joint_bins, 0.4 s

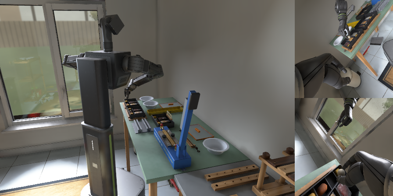R joints 75 4 -116 85 31 -25 57, 456 164 89, 7 16 -98, 42 89 18, 9, tips 13 24 104, 13 55 105, 5 37 60, -8 34 53, -18 33 48. L joints 53 85 -81 86 132 -50 -84, 424 442 140, -1 0 -100, -50 86 0, 5, tips 12 -26 104, 13 -52 106, 5 -36 63, -9 -34 55, -18 -33 50. Torso joints 817. Base. Camera -903 -905 652, 81 50 -32, 52 -86 -2

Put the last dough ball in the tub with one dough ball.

112 119 126 101 123 141 122 16 127 129 128 128 128 128 128 128 128 128 128 128 128 128 128 128 128 128 128 128 128 128 17 128 128 128 128 128 128 128 128 128 128 128 128 128 128 128 128 128 128 128
